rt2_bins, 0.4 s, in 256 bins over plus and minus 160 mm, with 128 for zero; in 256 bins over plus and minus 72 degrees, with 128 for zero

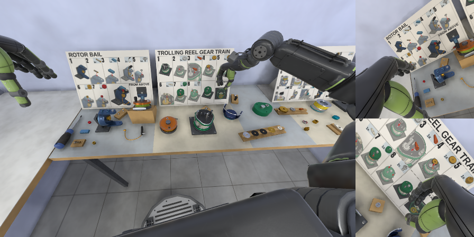R 533 -340 170, -1 1 -100, 99 15 -1, 22, tips 15 28 124, 24 65 125, 6 66 125, -10 40 66, -21 39 60. L 416 260 329, 0 0 -100, -100 0 0, 96, tips 15 12 123, 21 -106 124, 4 -106 125, -13 -107 122, -28 -104 102. Base. Camera 97 -18 496, 64 -14 -75, -22 -98 0

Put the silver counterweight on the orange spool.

0 164 52 128 128 127 148 196 128 128 128 128 128 128 128 128 128 128 128 128 128 128 128 128 128 128 128 128 128 0 128 128 128 128 128 128 128 128 128 128 128 128 128 128 128 128 128 128
